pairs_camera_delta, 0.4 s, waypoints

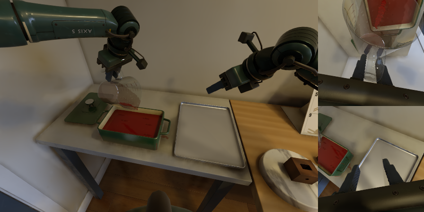R 192 -62 461, -33 23 92, 86 -33 39, 53. L -175 -111 522, -41 48 77, -56 53 -63, 22. Base. Head 0 40. Camera 1268, 0 -77 -64

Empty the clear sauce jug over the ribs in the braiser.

R: position x=+0 y=+0 z=+0 rotation rx=-0.1 ry=+0.0 rz=-0.1 | L: position x=-18 y=-12 z=+9 rotation rx=-9.4 ry=+9.3 rz=-11.2 grip=-21 | base forward=+0 left=+0 turn_left=+0.0
